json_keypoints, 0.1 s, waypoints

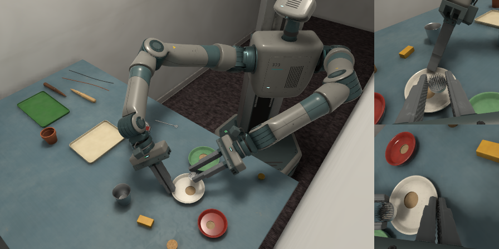R 690 -531 25, 39 45 -80, 8 -89 -46, 4. L 659 -447 66, 23 -85 -47, -97 -25 -1, 33. Camera 1180 -471 836, -70 0 -71, 1 100 -1
{"right": {"points": [642.6, -584.7, 121.1, 688.8, -520.1, 30.2, 690.7, -541.8, 19.1]}, "left": {"points": [632.0, -344.8, 122.4, 633.6, -454.0, 66.1, 684.8, -440.5, 66.4]}}

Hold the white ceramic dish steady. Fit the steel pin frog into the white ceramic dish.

{"right": {"points": [643.7, -576.7, 121.5, 688.9, -513.9, 29.2, 690.6, -532.0, 20.0]}, "left": {"points": [659.7, -343.9, 111.7, 660.8, -453.0, 56.3, 707.6, -441.9, 56.2]}}
